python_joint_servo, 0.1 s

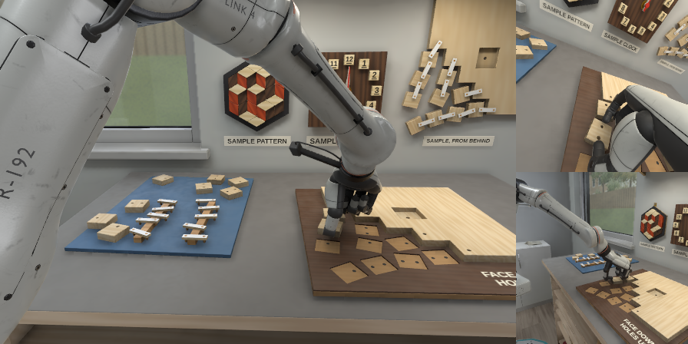R joints 65 27 97 36 37 -65, 439 -548 27, 11 11 -99, 76 -65 1, 25, tips 23 34 155, 24 98 157, 9 64 90, -14 60 80, -31 59 73. Torso joints 524. Base. Camera -145 -185 389, 90 -28 -32, -30 -95 -1
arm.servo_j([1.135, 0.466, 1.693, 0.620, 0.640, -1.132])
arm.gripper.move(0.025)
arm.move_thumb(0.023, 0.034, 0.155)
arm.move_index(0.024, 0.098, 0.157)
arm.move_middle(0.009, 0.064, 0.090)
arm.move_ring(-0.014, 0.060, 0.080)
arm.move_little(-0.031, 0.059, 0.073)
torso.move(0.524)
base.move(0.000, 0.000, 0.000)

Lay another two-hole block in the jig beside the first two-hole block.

arm.servo_j([1.137, 0.466, 1.694, 0.624, 0.639, -1.136])
arm.gripper.move(0.026)
arm.move_thumb(0.023, 0.033, 0.155)
arm.move_index(0.024, 0.099, 0.157)
arm.move_little(-0.030, 0.059, 0.073)
